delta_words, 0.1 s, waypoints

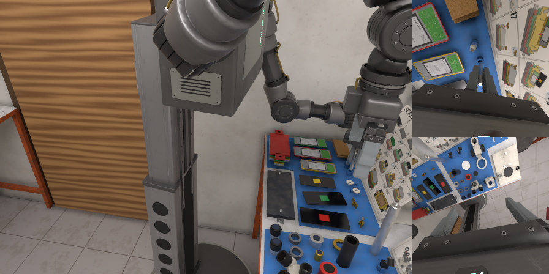R 274 295 431, 0 100 0, -34 0 -94, 110. L 603 697 961, 1 100 0, 76 -1 -65, 11. Base. Camera 775, 0 53 85, 100 -1 0

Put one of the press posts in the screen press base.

R right 0 tipaway 0 L left 84 up 5 near 56 ccw 19 close 11 B500500500
